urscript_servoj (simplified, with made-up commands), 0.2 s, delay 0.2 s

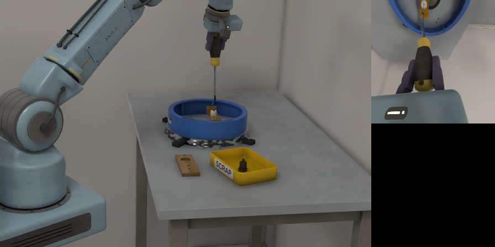R joints -1 44 13 58 -18 86 -92, 701 131 251, 7 29 -96, -97 26 1, 32. Torso joints 460. Camera -506 -1114 609, 63 70 -32, 75 -66 3
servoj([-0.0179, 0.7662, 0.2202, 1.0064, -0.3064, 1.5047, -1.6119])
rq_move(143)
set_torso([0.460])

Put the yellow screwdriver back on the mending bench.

servoj([-0.0902, 0.9362, 0.2709, 0.6496, -0.6261, 1.9480, -2.2569])
rq_move(253)
